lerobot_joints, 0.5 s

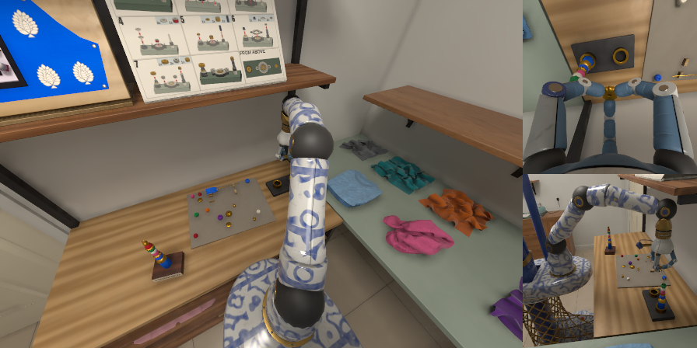R joints 34 38 9 66 -6 76 -76, 548 -273 981, 0 0 -100, 64 77 0, 17, tips 0 -17 131, 14 8 131, -14 8 131. Torso joints 472. Base. Camera 14 115 1500, 65 -32 -69, -44 -90 0
{"j1.pos": 34.2, "j2.pos": 38.4, "j3.pos": 8.9, "j4.pos": 65.6, "j5.pos": -5.7, "j6.pos": 76.5, "j7.pos": -76.3, "grip.pos": 12, "thumb_x.pos": 0.0, "thumb_y.pos": -16.6, "thumb_z.pos": 131.3, "index_x.pos": 14.2, "index_y.pos": 8.1, "index_z.pos": 131.3, "middle_x.pos": -14.4, "middle_y.pos": 7.9, "middle_z.pos": 131.2, "t1.pos": 472.0, "forward.pos": 0.0, "left.pos": 0.0, "turn_left.pos": 0.0}

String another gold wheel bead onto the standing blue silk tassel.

{"j1.pos": 37.6, "j2.pos": 48.5, "j3.pos": 8.0, "j4.pos": 46.4, "j5.pos": -6.1, "j6.pos": 85.3, "j7.pos": -82.1, "grip.pos": 1, "thumb_x.pos": 0.0, "thumb_y.pos": -8.8, "thumb_z.pos": 126.5, "index_x.pos": 1.9, "index_y.pos": 1.6, "index_z.pos": 122.6, "middle_x.pos": -2.6, "middle_y.pos": 2.0, "middle_z.pos": 123.0, "t1.pos": 472.0, "forward.pos": 0.1, "left.pos": -0.1, "turn_left.pos": 0.0}
